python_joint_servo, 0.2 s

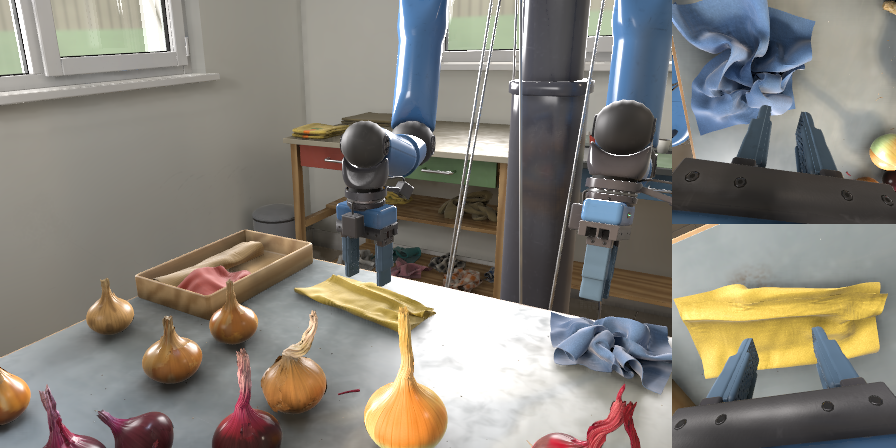R joints -16 13 94 0 -107 21, 492 -94 57, 0 0 -100, 8 100 0, 58. L joints 9 -2 119 2 -101 -98, 461 265 102, 28 0 -96, 96 0 28, 29. Torso joints 656. Base. Camera 1262 435 452, -75 -58 -31, -60 80 -3
right.servo_j([-0.285, 0.220, 1.644, 0.004, -1.865, 0.363])
right.gripper.move(0.058)
left.servo_j([0.152, -0.037, 2.080, 0.041, -1.767, -1.705])
left.gripper.move(0.029)
torso.move(0.656)
base.move(0.000, 0.000, 0.000)

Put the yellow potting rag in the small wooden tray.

right.servo_j([-0.282, 0.217, 1.622, 0.005, -1.840, 0.364])
right.gripper.move(0.061)
left.servo_j([0.151, -0.037, 2.080, 0.040, -1.767, -1.704])
